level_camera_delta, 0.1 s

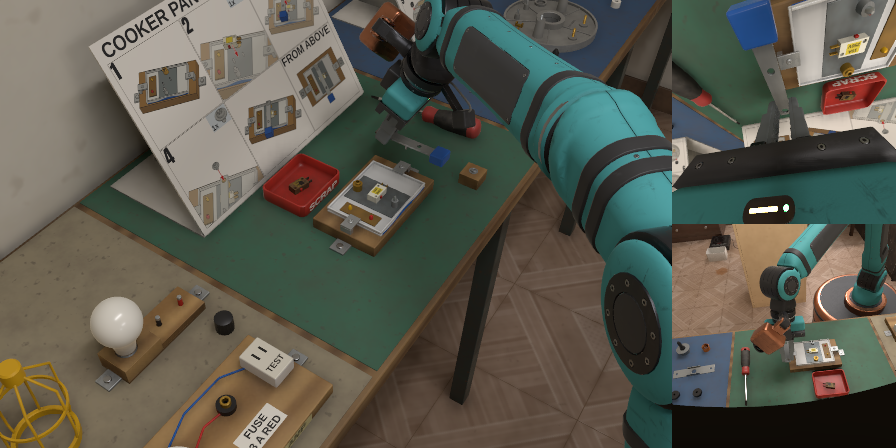R 77 715 892, -32 92 22, -57 0 -82, 15. Camera 788, 0 72 70, 100 0 0

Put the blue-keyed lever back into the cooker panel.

R472499440500500500485
